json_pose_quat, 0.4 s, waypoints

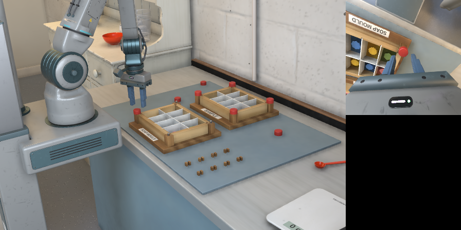R 356 135 102, 1 0 -100, -45 89 -1, 40. Base. Camera -344 -1343 742, 46 80 -39, 85 -52 -5
{"arm": {"position": [0.356, 0.135, 0.102], "rotation": [0.004, -0.234, 0.972, -0.002], "gripper": 0.040}, "base": [0.000, 0.000, 0.000]}

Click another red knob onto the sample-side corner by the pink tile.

{"arm": {"position": [0.471, 0.193, 0.089], "rotation": [0.003, -0.002, 1.000, 0.001], "gripper": 0.046}}
